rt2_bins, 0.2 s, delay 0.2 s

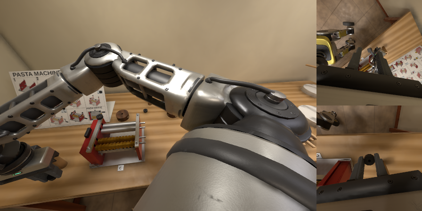R 426 64 929, 0 0 -100, 55 83 0, 26. L 359 215 1267, 0 0 -100, 98 -17 0, 37. Base. Head -52 42. Camera 91 -66 1324, 45 -59 -67, -79 -61 0

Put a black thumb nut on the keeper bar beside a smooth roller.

0 126 121 147 128 128 132 255 128 128 128 128 128 128 170 128 128 128 128 128
